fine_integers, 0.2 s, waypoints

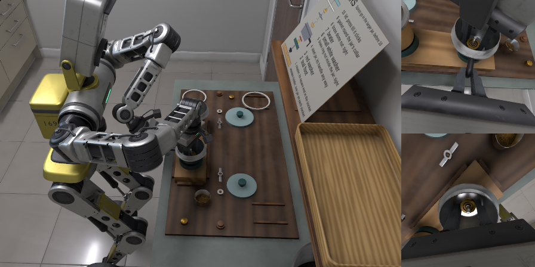R 396 -92 936, 0 0 -100, -52 -85 0, 34. L 313 -81 936, 67 -9 -73, -13 -99 0, 14. Base. Camera 453 -953 1880, -2 71 -70, 100 3 1
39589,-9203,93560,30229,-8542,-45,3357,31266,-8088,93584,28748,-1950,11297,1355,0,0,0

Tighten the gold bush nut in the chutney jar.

39657,-9227,93387,26860,-16299,-42,0,31208,-8131,93638,28729,-1972,11294,36,-77,-12,2
